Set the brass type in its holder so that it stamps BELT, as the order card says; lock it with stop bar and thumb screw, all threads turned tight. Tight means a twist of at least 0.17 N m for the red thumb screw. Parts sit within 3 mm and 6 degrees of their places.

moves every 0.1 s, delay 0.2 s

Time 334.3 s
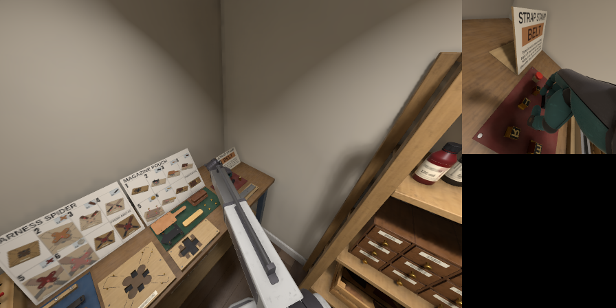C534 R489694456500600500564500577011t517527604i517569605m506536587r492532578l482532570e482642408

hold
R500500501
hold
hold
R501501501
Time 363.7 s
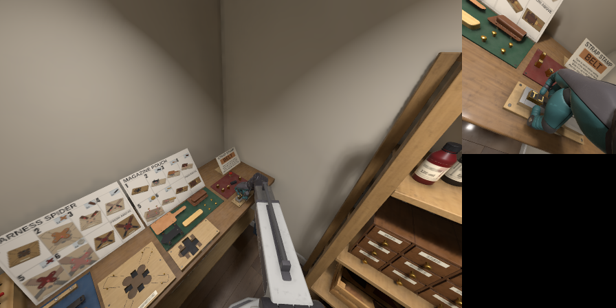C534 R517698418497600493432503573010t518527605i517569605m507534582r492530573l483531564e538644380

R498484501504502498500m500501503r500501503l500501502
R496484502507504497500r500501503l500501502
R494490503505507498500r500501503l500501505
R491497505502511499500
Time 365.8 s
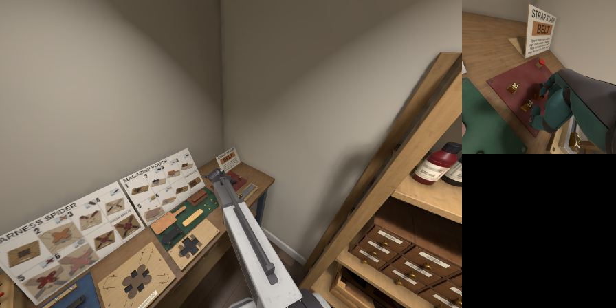C534 R489694436500600500544500590011t517526605i517569606m506536587r492532579l482532570e488641386

R501500501
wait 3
R500510500499499500500
R499519500t500502499i500498499
R499523501t500505499i501495499
R499521501
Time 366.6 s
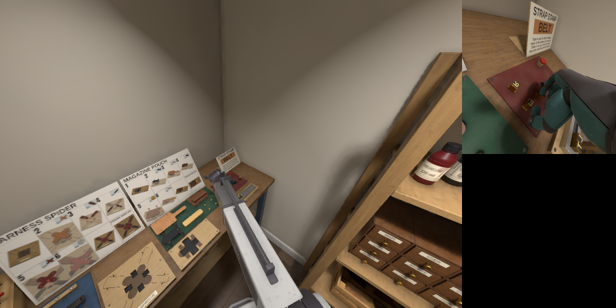C534 R489698436500600499544501590010t517527604i517569605m506536587r492532579l482532570e488645386

R500514500i501495500
Rt500502500i500496499
Ri500495499
Rt500502500i500495499
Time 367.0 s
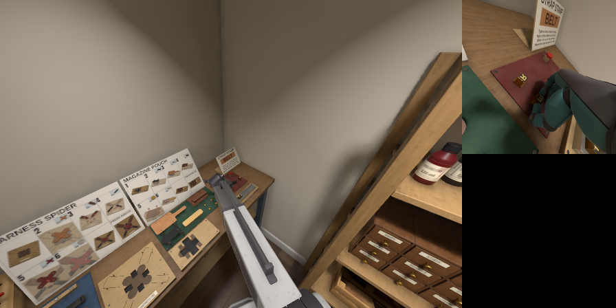C534 R489704436500600500544500590003t517531604i518563605m506536587r492532579l482532570e488650386

Ri500500501
Rt500502499i500498499m500500499r500499498
Rt501505497i501495497m500499496r500499496l501499497
Rt501506496i502492495m500498496l501499496
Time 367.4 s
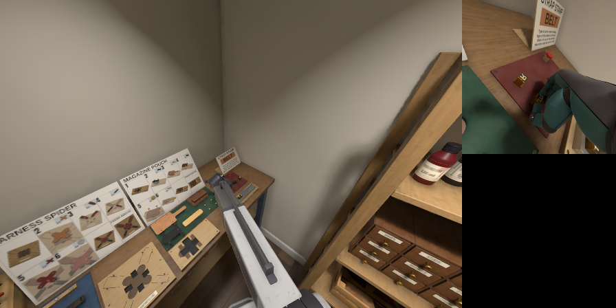C534 R489703436500600500544500590001t517532604i518561605m506536587r492532579l482532570e488649386

Rt501506497m500498496r500499496l502499496
Rt501508497i502491496m500498496r500499496l502499496
R500498501i501492496m500498496r500499496l501499496
R500490501m500499496r500499496l501499496
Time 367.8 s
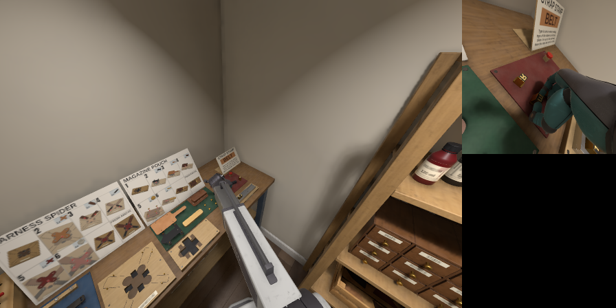C534 R489703436500600500544500590000t518534604i519560604m506534582r492530574l483531565e488649386

R501481501500499500500m500499496r500499496l501499496
R504476501500497499500m500499496r500499496l501500497
R507477501500496499500t501507495m500499496r500499496
R511486502501493500500m500499496r500499496l500501499
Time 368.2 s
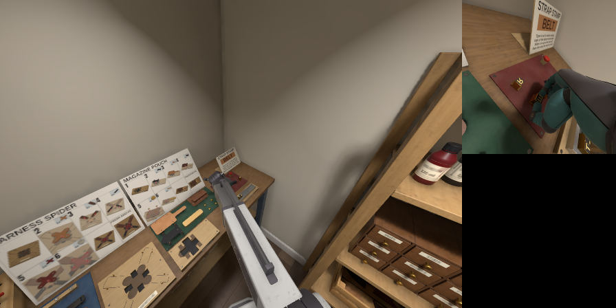C534 R490696436501600500541500591000t518534605i519560604m507532576r492529569l484530560e489644386

R517495504501488500500
R530500505500479500500m500500497r500500496l500501499
R542500507499471500500
R550500507499466501500
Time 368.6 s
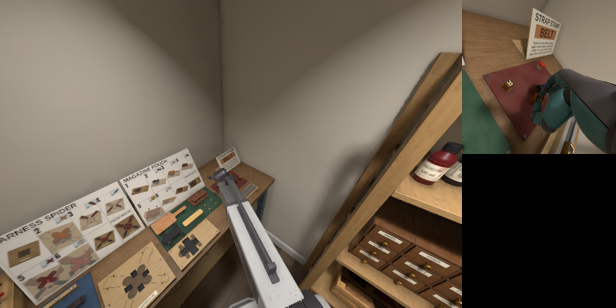C534 R497693437501600500524500597000t518534604i519560604m507531573r492528567l484530558e500641385

R553500508500464501500m500501498r499500497l500500499
R554500509501464500500
R553500509501464500500
R552501509500464501500
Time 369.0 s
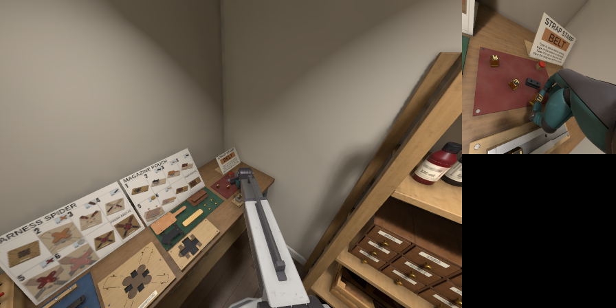C534 R521693440501600500466500594000t518534604i519560604m507532570r492528564l483531556e529641390

R548502508500466501500
R539503507500472501500
R527503505500480500500
R515502503499489500500
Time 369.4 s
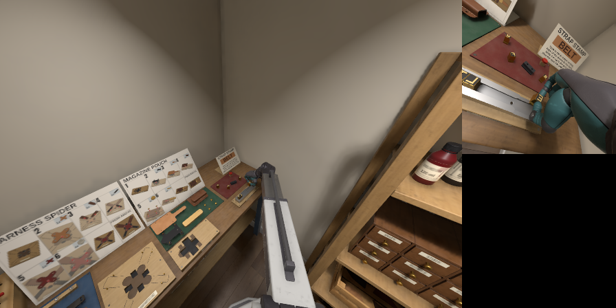C534 R537694443500600501431499573000t518534604i519560604m507532570r492528564l483531556e555642401

hold
hold
hold
hold
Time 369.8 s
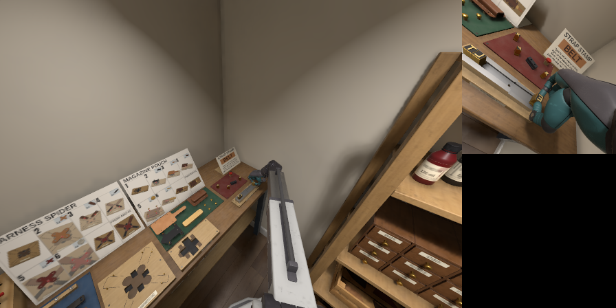C534 R541694444500600500424500566000t518534604i519560604m507532570r492528564l483531556e559642404

hold
hold
R499500500
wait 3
R499503502495500498500
R499505503491499496500
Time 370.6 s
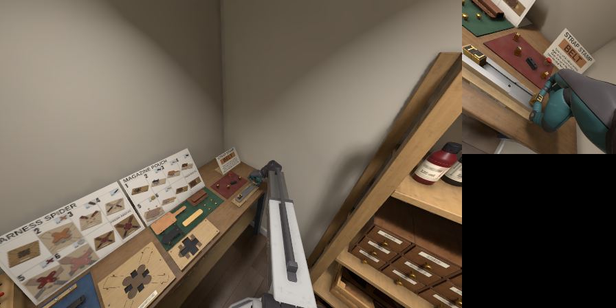C534 R541694444500600500424500566000t518534604i519560604m507532570r492528564l483531556e559642404

R497508505
R496509504498499499500
R497508502
R500505500t500508495i502492497
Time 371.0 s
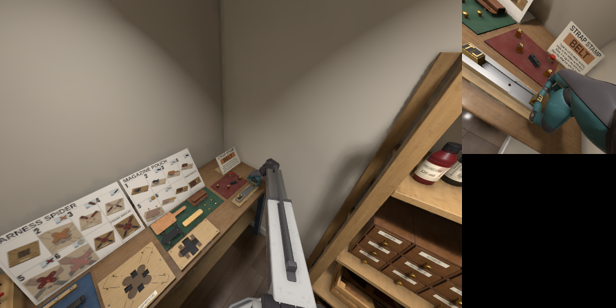C534 R540697445503600492424508564000t518534604i519560604m507532570r492528564l483531556e557643409

hold
hold
hold
R495501494
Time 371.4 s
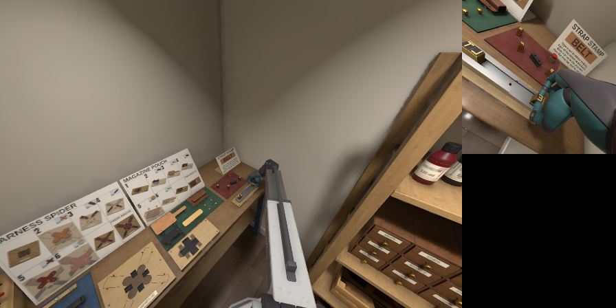C534 R540698445503600492424508564000t518535604i520560604m507532570r492528564l483531556e557644410

R489500487
R482500481499500501500
R480500478497500502500
R478500476
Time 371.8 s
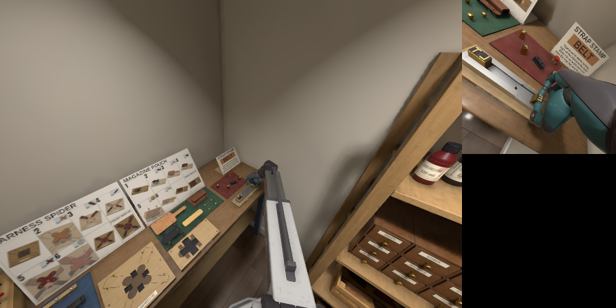C534 R536698440503600492424508564000t517535604i520560605m507532570r492528564l483531556e554644405

R477500475
R478500474
R478501475
R482501480
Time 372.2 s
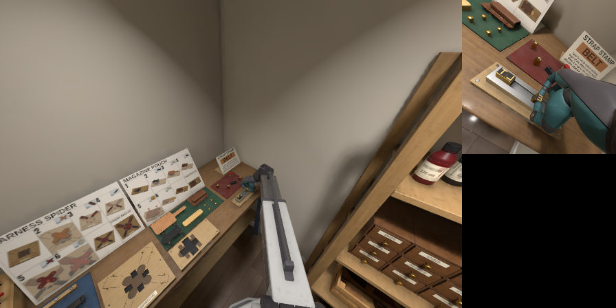C534 R525698428502599490424508564000t517535604i520560605m507532570r492528564l483531556e546644395

R487500485t501505498i500494497
R492500491t500502499i500498499r500500499
R497501496t500499500i500501500r500499500
Rr499500500
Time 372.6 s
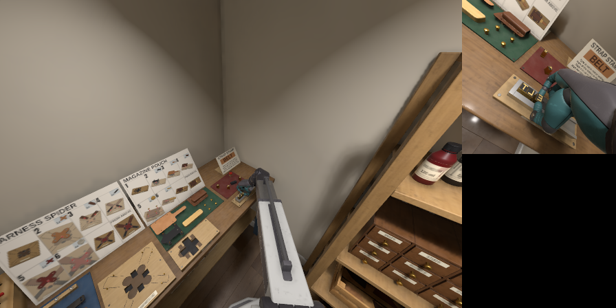C534 R520698422502599490424508564000t517534604i520561605m507532570r492528564l483531556e541643388

Rt500499500r500501500
Rt500498500i500501500r500501500
Rt500496500i500503500
Rt499493500i499507501m500501505r500500503l500500503
Rt500495500i498508501m500502509r500499505l500500505
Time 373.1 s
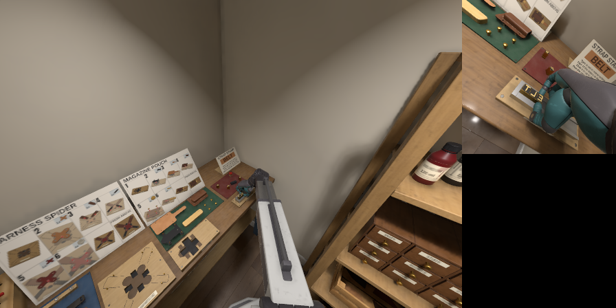C534 R520698422502599490424508564000t517533604i520563605m507532570r492529565l483531556e541644388

Ri498507501m500502509r500502509l500501510
R499499501m500503509l500500506
R499494501i498504501m500502507
R500487501501500500500i498500500m500501506r499501503l500500504
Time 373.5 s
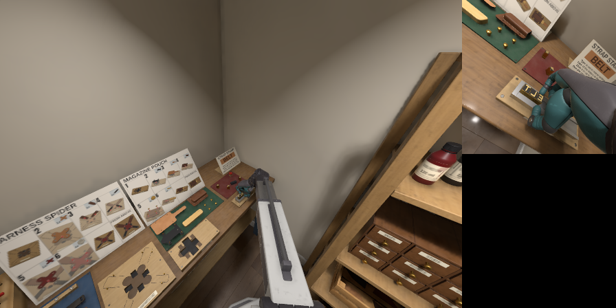C534 R520698422502599490424508564010t517527604i518569605m507534579r492529572l483531563e541643388

R501483503506501501500i500498500m500501504r499501503l500502506
R501484506510502502500i500497500
R500491511508503501500l500501502
R499497519503505500500l500500502
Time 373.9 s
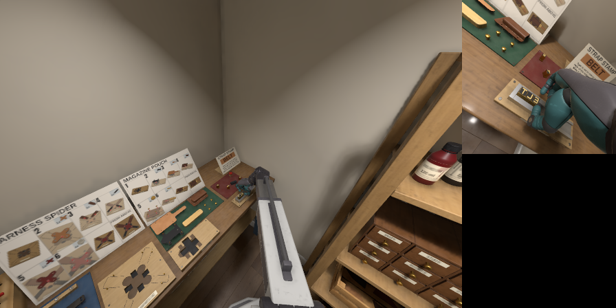C534 R520692423500600497424502565011t517527604i517570606m507536586r491532578l482532569e541639385

R499500533500509500500i500499499
R499501546500512500500
R499500555501515500500
R498500557501516500500
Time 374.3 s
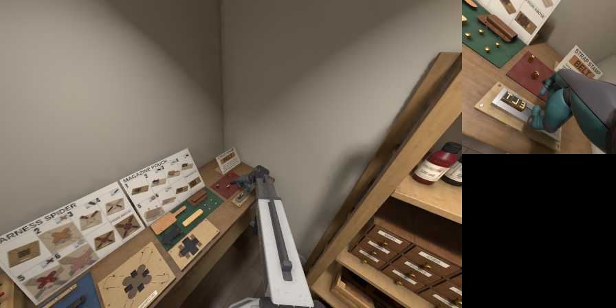C534 R520691433500600500431500573010t517527604i517569606m507536586r491532578l482532570e540639394

R498503556501515500500
R499506553501514500500
R499507543501512500500
R499506530501508500500
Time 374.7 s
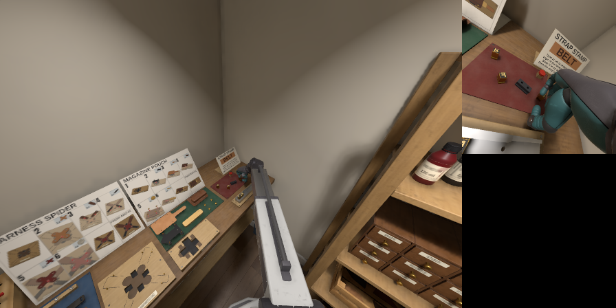C534 R520692457500600500449500586010t517527604i517568605m507536586r491532578l482532570e536640413

R499503516501504500500
hold
hold
hold
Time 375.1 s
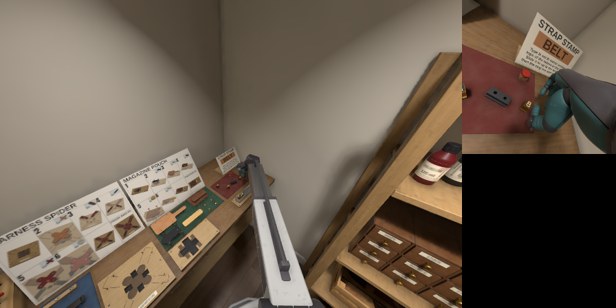C534 R519694468499600500457500591010t517527604i517568605m507536586r491532578l482532570e534642420

hold
hold
R499510498500499499500
R499519495t500501500i500498500
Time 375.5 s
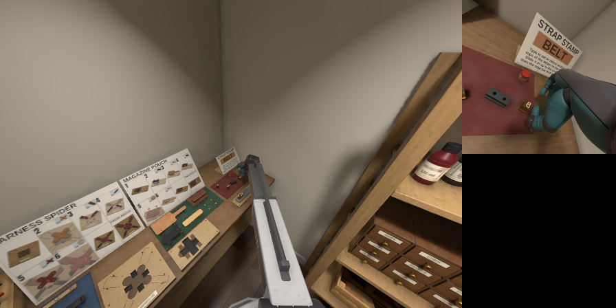C534 R519694468500600500458500591010t517527604i517568605m507536586r491532578l482532570e534642419

R499523496t500505500i500495500
R500521498500499500500
R500513500i501495499
Ri501495499
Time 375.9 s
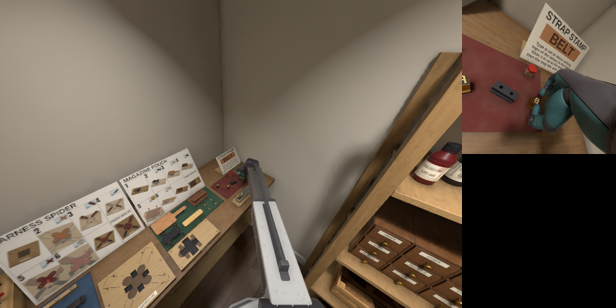C534 R519702466500600500456500590005t517530604i518565605m507536586r491532578l482532570e533649418

Rt500502500i501495499
Rt500502500i500495499
Rt500500499i500499499
Rt501503498i501496498m500499498r500499497l501500499
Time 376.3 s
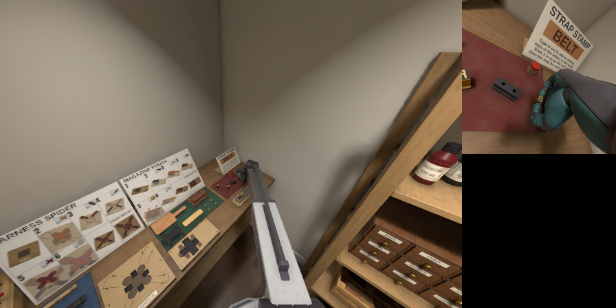C534 R519703466500600500456500590001t517532605i519560605m507536586r491532578l482532570e533650418

Rt501506496i501494496m500498496r500499496l501499496
Rt501507496i501493496m500498496l502499496
Rt501508496i502491495m500498496r500499496l502499496
Rm500498496r500499496l502500496
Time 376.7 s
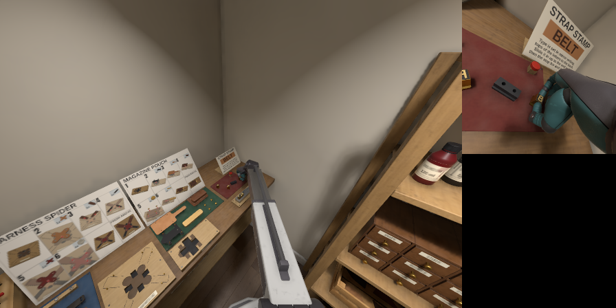C534 R519703466500600500456500590000t518533604i519560604m507535583r491531576l483531567e533650418

R500498500m500499496r500499496l501499496
R500490501t500507496m500499496r500499496l501499496
R501481500m500499496r500499496l501500497
R503476498499499500500m500499496r500499496
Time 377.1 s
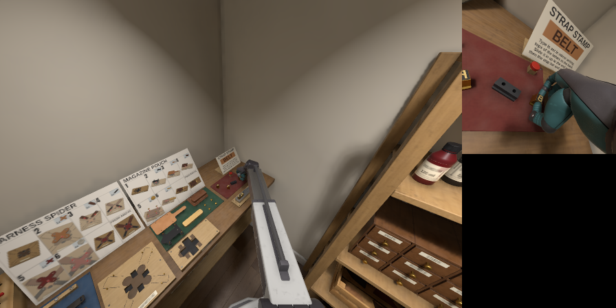C534 R519702466500600500456500590000t518534604i520560604m507533578r491530572l484530562e533649418

R505477496499498501500m500499496r500499496l500501498
R508486493499496501500m500499496r500499496
R512495488500494500500
R521499479500489500500m500500497r500500496l500501498
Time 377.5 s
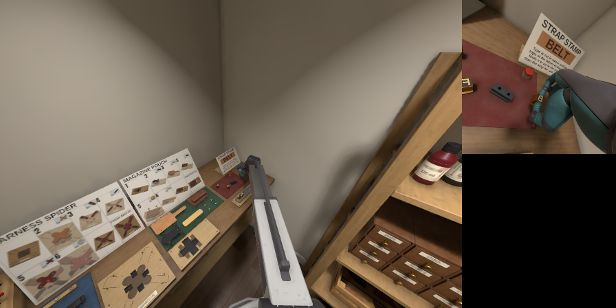C534 R521693464500600499453500588000t518534604i520560604m507532573r491529568l483530559e536641417

R530500470500485500500
R534501465500483500500
R534502465499483500500m500501499r500500497
R528503472499485500500
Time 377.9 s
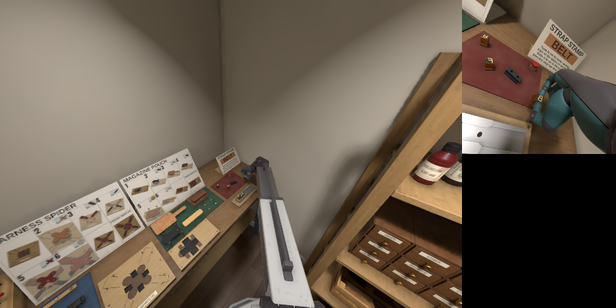C534 R532693453500600501437500578000t518534604i520560604m507532571r492529565l483531556e549641409

R520503480499489500500
R511502490499494500500
hold
hold
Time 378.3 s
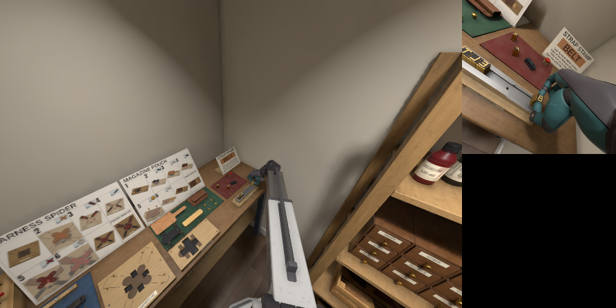C534 R541694444500600500425500566000t518534604i520560604m507533570r492528564l483531556e559642404

hold
R500503501497506500500
R499505502495511499500
R497508503496508499500
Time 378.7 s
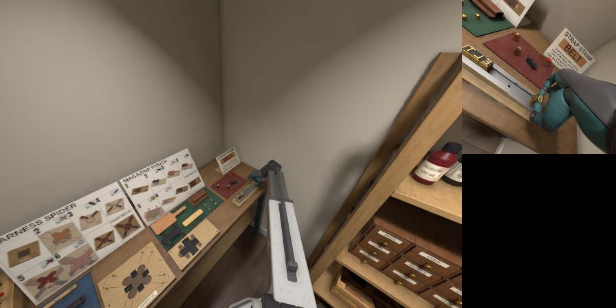C534 R541695444500600497429502570000t518534604i520560604m507533570r492528564l483531556e559642404

R496509504
R498508502
R500505500
R501503499
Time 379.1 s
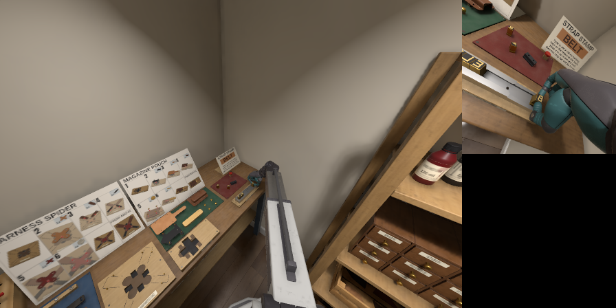C534 R540698445500600495432504573000t518534604i520560604m507533570r492528564l483531556e557645405

hold
hold
hold
R495500495
R490499489
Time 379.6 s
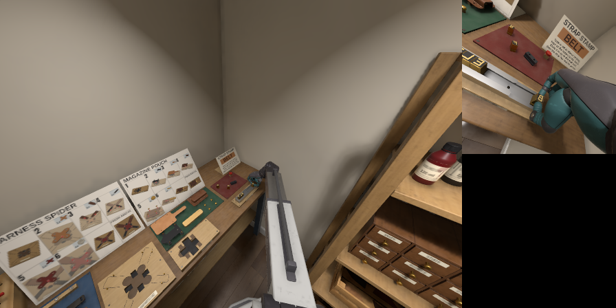C534 R540698444500600495432504573000t518534604i520560604m507533570r492528564l483531556e557645405

R485499484498500501500
R483499481497500502500
R482499479t502507495i501491496
R481499478
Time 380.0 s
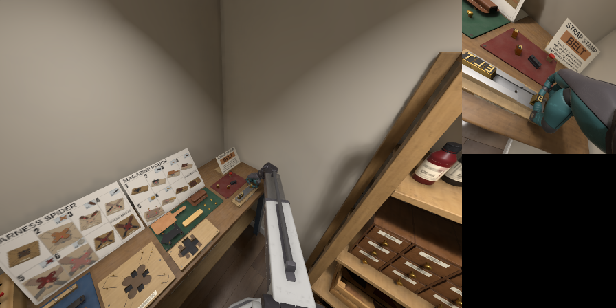C534 R536698439500600493432505573000t518534604i520560604m507533570r492528564l483531556e552644400

R480500479
R481500479
R484499482
R488500486t500505497i500493496
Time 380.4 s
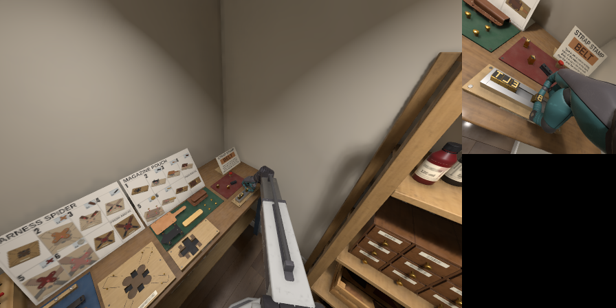C534 R527698430499600492432505573000t519534604i520560605m507533570r492528564l483531556e545644390

R493500492t500502499i500498499r500500499
Rt500499500i500501500r499500500
Rr499500500
R500500500t501499500r500500499
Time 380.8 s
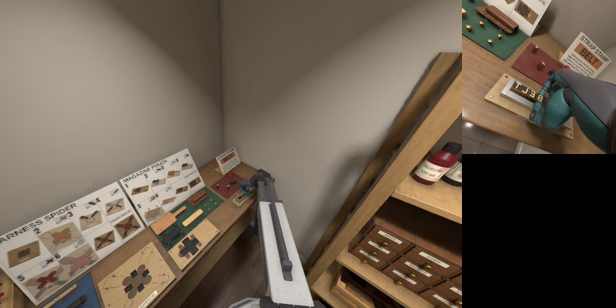C534 R523698425499600492432505573000t518534604i519561605m507533570r492528564l483531556e543644386

Rt500498500i500501500r500500499
Rt500496500i500503500m500500501r501500500l500500501
Rt499493499i499507500m500501506r500500503l500499504
Ri498506500m500502509l500499507
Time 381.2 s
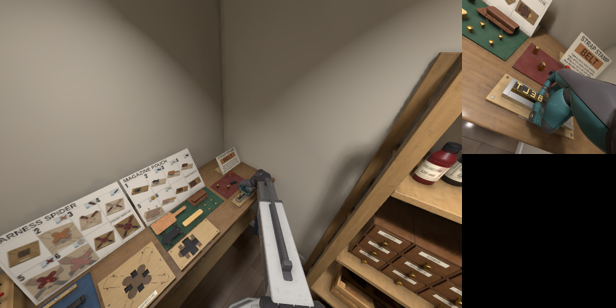C534 R523698425499600492432505573000t518532605i520563605m507533570r492528565l483531556e543644386

Rt499497500i498503500m500502509r500502509l500499508
R500499501m500502508r500502507l500501509
R500494501t500501500m499502507r500501505l500502505
R499487501501500500500m499501506r500501503l500501503
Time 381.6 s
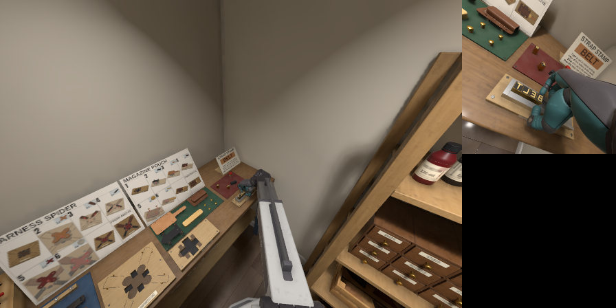C534 R523698425499600492432505573010t517526604i518569605m507535580r492530573l483530564e543644386

R498484503504501500500r499501503l500501502
R497485506507502499500l500501504
R495491511506504499500m500501501l500501502
R492497518503506500500l500501502
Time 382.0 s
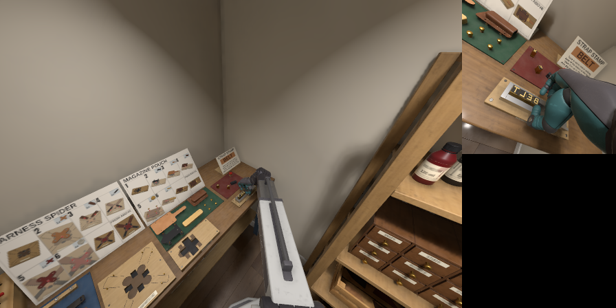C534 R522693426499600496433502574010t518527604i518569605m506536586r491531577l482532568e541639385

R486500532501510500500l500500502
R479501544500515500500
R476503550500517500500
R476505550501517500500
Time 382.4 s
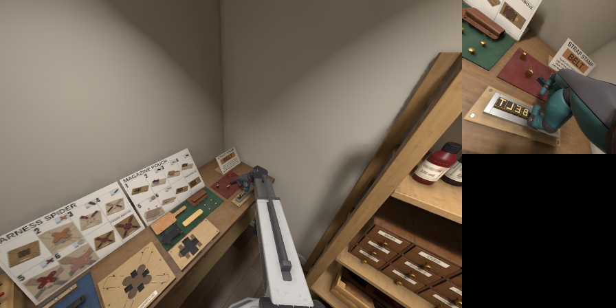C534 R518691436500600500442500581010t518527604i518569605m506536586r491531578l482532570e534639393

R481506541501514500500
R486506530501510500500
R492504516501505500500
hold
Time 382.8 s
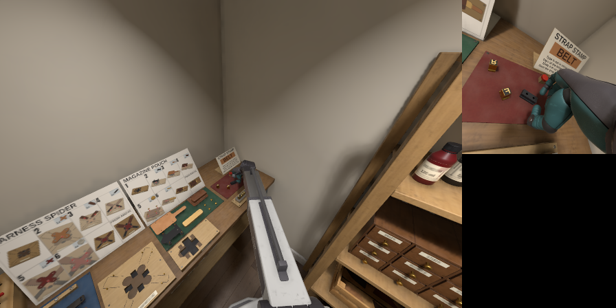C534 R509693454500600499461500592010t518527604i518569605m506536586r491531579l482532570e524641407

hold
hold
hold
hold
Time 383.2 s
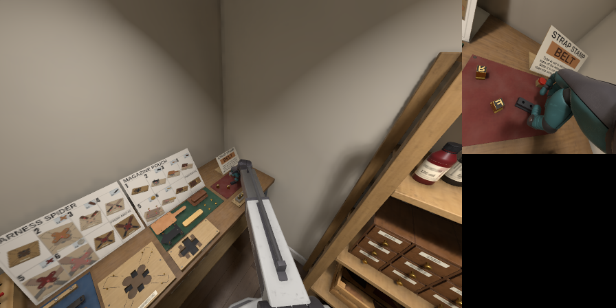C534 R508694457500600500464500593010t518527604i518569605m506536586r491531579l482532570e523642408

R498511500503493501500
R496522499505488502500t500501500i500498500
R497528499503491502500t500505500i501495499
R499525499501496501500
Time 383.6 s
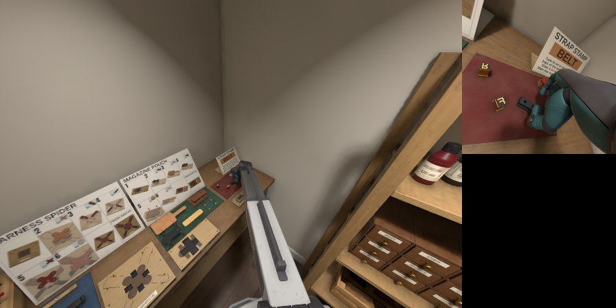C534 R507698457498600504455496589010t518527604i518568605m506536586r491531579l482532570e524647407

R500516500i501495499
Ri500495499
hold
Rt500501500i500496499
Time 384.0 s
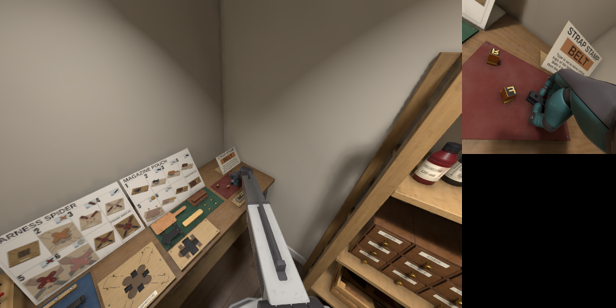C534 R506705457497600505452494588002t518532603i519562604m506536586r491531579l482532570e525653407

Rt500503500i500501500
Rt500500501i500499500
Rt500502499i500496498m500499499r500500498l501500499
Rt501504498i502492496m500498496r501499496l501499497
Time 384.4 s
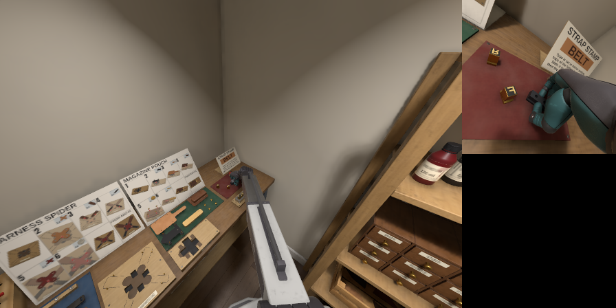C534 R506705457497600505452494588001t517533603i518562605m506537587r491531579l482532570e525653407

Rt501506497i502491495l502499496
Rm500498496r500499496l502499496
R500499501t500508497i501491496m501498496r500499496l502500496
R500491501m501498496r500499496l501499496
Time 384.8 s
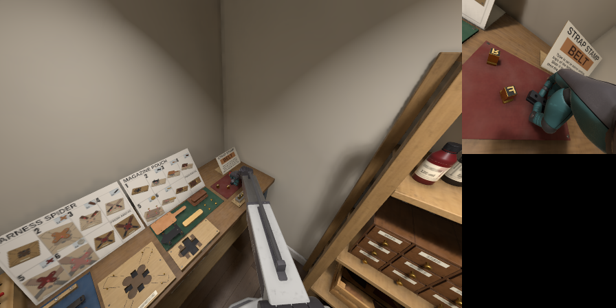C534 R506705457497600505452494588000t518534603i519561604m506535583r492530575l483531566e525653407

R501482500m500499496r500499496l501499496
R503476499497499498500t501508495m500499496r500499496l500499496
R507476499495498497500m500499496r500499496
R512485497496496498500m500499496r500499496
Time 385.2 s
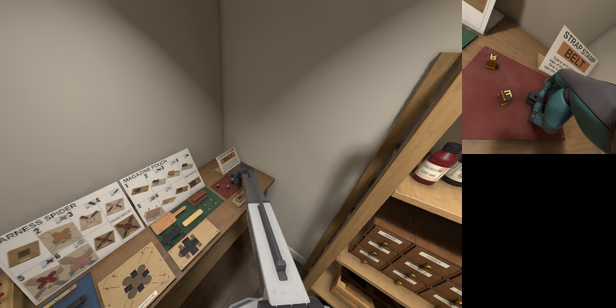C534 R507698456499600502451498587000t517534605i519560604m507533577r492529570l484530560e525647407

R519494494498494499500m500499496r500499496l500501499
R534500488500490500500
R548500484500487500500m500500497r500500496l500501499
R555501481500485500500
